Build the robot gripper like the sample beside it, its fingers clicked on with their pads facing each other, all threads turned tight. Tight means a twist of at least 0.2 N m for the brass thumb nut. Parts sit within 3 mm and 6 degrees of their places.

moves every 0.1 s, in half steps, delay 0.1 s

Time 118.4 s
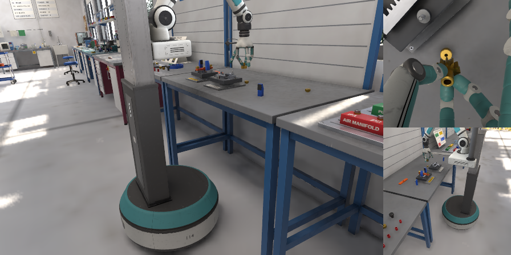C521 R570553644501600501592499538011t500487646i597468641m508511646r492511646l408470644e507414617

R401490467499502502500
R406502466
R429522473
R457536483
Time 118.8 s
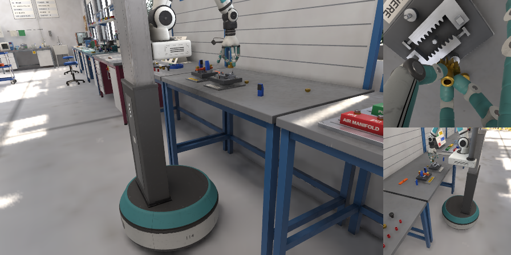C521 R549551638501600500593499537011t500487646i596469643m508511646r492511646l411471645e494406612

R481528493
hold
hold
R499498497
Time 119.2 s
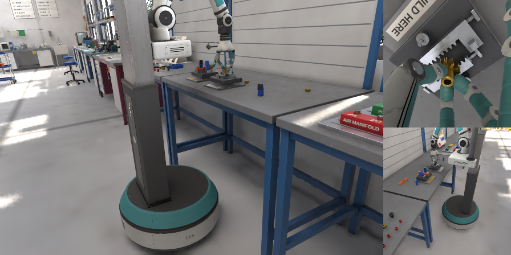C521 R544556636500600500593500537011t500487646i596469643m508511646r492511646l411471645e495407613

hold
hold
R499502497500498500500
R499506497499494497500
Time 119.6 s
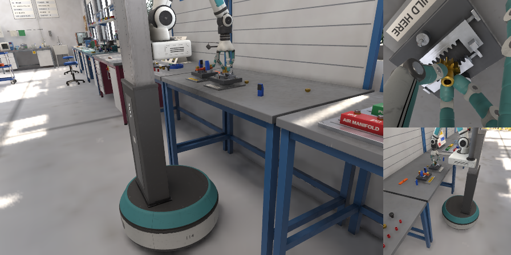C521 R544556636500600500593500537011t500487646i596469643m508511646r492511646l411471645e495407613

R499508497
R497506497
R499508497
R499508497
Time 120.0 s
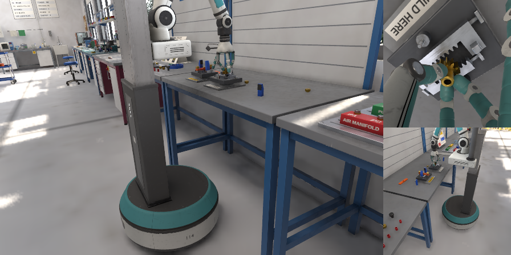C521 R544558636501600500592499540011t500487646i596469643m508511646r492511646l411471645e497407614

R499510497
R499510497
R499512497
R499514497
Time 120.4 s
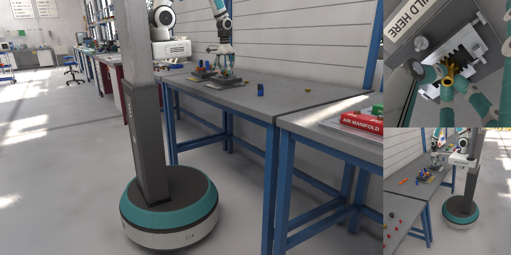C521 R544561636501600500592499540011t500487646i596469643m508511646r492511646l411471645e499409615

R499514497
R499510497
R499504497
R499500497
